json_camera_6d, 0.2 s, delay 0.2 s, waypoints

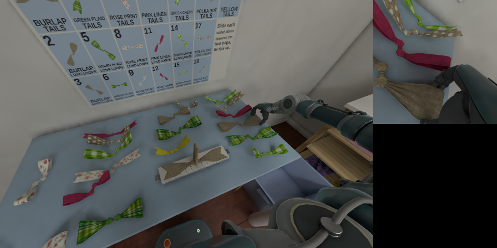R 407 -29 731, 1 66 76, -25 -73 64, 55, tips 15 12 125, 23 81 125, 6 82 125, -10 41 57, -21 40 52. Base. Head -17 49. Camera 1408, 0 -66 -75
{"arm": {"position": [0.407, -0.029, 0.731], "rotation": [-0.969, 0.189, -0.156, -0.245, -0.731, 0.636], "gripper": 0.055, "thumb": [0.015, 0.012, 0.125], "index": [0.023, 0.081, 0.125], "middle": [0.006, 0.082, 0.125], "ring": [-0.010, 0.041, 0.057], "little": [-0.021, 0.040, 0.052]}, "base": [0.000, 0.000, 0.000], "head": [-0.301, 0.850]}

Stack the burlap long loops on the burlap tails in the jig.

{"arm": {"position": [0.406, -0.051, 0.706], "rotation": [-0.969, 0.190, -0.156, -0.246, -0.731, 0.637], "gripper": 0.040, "thumb": [0.017, 0.041, 0.119], "index": [0.022, 0.065, 0.123], "middle": [0.006, 0.068, 0.122], "ring": [-0.010, 0.041, 0.057], "little": [-0.021, 0.041, 0.052]}, "base": [0.000, 0.000, 0.000], "head": [-0.302, 0.857]}
